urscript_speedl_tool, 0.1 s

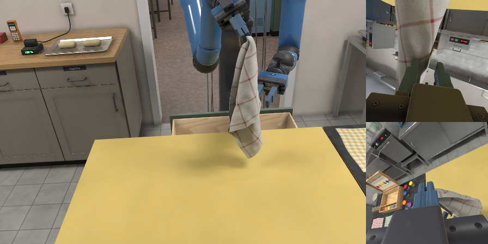R 148 297 890, 30 44 -85, -88 47 -7, 2. L 210 520 906, -50 21 -84, 86 0 -51, 31. Base. Camera 1547, -4 54 84, 100 7 0

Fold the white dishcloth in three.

speedl(in_tool([0.000, 0.000, 0.000, 0.00, 0.00, 0.00]), a=5) # right
rq_move(243) # right
speedl(in_tool([-0.002, 0.017, 0.028, 0.00, 0.00, 0.00]), a=5) # left
rq_move(170) # left
set_base([0.000, 0.000, 0.00])
